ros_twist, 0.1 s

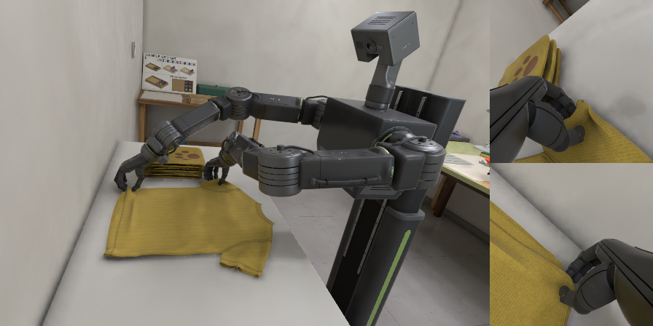R 702 -148 12, 2 0 -100, 100 0 2, 12, tips 14 31 101, 17 53 104, 4 58 104, -10 57 102, -24 58 92. L 422 -212 14, 1 -2 -100, -41 91 -2, 17, tips 13 -28 102, 17 -55 104, 3 -60 104, -11 -59 103, -23 -60 92. Base. Camera 620 701 472, -28 -89 -37, -96 24 15

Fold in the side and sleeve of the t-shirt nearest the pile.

right_twist: {linear: {x: -0.008, y: -0.001, z: -0.001}, angular: {x: 0.00, y: 0.00, z: 0.00}}
right_gripper: {position: 0.000}
right_thumb: {thumb_x: -0.004, thumb_y: -0.009, thumb_z: 0.012}
right_index: {index_x: 0.000, index_y: 0.000, index_z: 0.000}
right_middle: {middle_x: 0.000, middle_y: -0.012, middle_z: 0.003}
right_ring: {ring_x: 0.000, ring_y: -0.016, ring_z: 0.000}
right_little: {little_x: 0.000, little_y: -0.020, little_z: 0.000}
left_twist: {linear: {x: -0.006, y: 0.008, z: -0.002}, angular: {x: 0.00, y: 0.00, z: 0.00}}
left_gripper: {position: 0.000}
left_thumb: {thumb_x: -0.004, thumb_y: 0.009, thumb_z: 0.012}
left_index: {index_x: 0.000, index_y: 0.000, index_z: 0.000}
left_middle: {middle_x: 0.000, middle_y: 0.014, middle_z: -0.001}
left_ring: {ring_x: 0.000, ring_y: 0.025, ring_z: 0.000}
left_little: {little_x: 0.000, little_y: 0.024, little_z: 0.000}
cmd_vel: {linear: {x: 0.000, y: 0.000}, angular: {z: 0.00}}
